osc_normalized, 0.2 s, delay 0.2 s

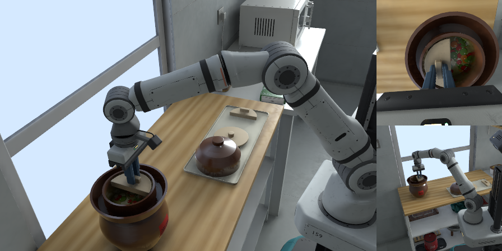R 462 -470 202, 0 0 -100, 97 23 0, 13. Base. Camera 897 75 819, -65 -52 -56, -60 80 -5

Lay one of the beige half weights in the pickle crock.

[0.000, -0.003, -0.070, 0.000, 0.000, 0.000, 1.00, 0.000, 0.000, 0.000]
